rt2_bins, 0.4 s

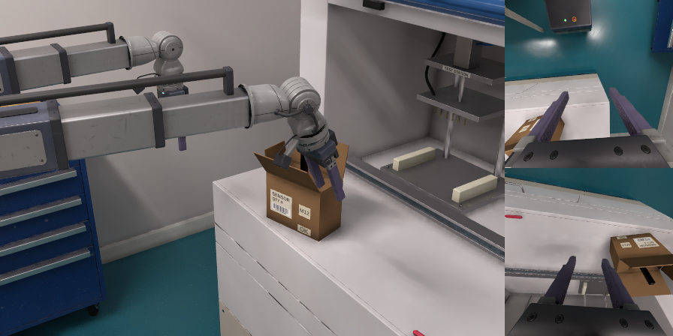R 796 -279 219, 40 8 -91, -7 100 6, 50. L 656 167 199, 0 0 -100, 0 100 0, 80. Camera 120 -1094 792, 46 77 -45, 85 -53 -2

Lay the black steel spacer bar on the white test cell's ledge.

0 173 182 143 131 97 137 96 128 128 128 128 128 128 0
